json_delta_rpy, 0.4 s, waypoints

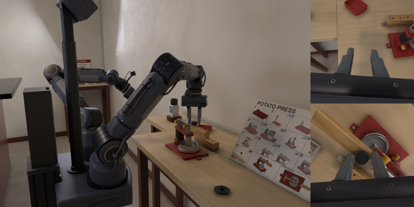R 493 -86 173, 1 0 -100, -71 70 -1, 33. L 384 267 218, 75 -16 -64, -21 -98 0, 31. Base. Camera -160 -1110 500, 40 90 -20, 91 -41 -2

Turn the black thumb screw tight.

{"right": {"position": {"x": 0.2, "y": -0.5, "z": -0.6}, "rotation": {"roll": -0.4, "pitch": 0.1, "yaw": 51.8}}, "left": {"position": {"x": 0.1, "y": 0.0, "z": -0.1}}, "base": {"forward": 0.0, "left": -0.2, "turn_left": 0.0}}
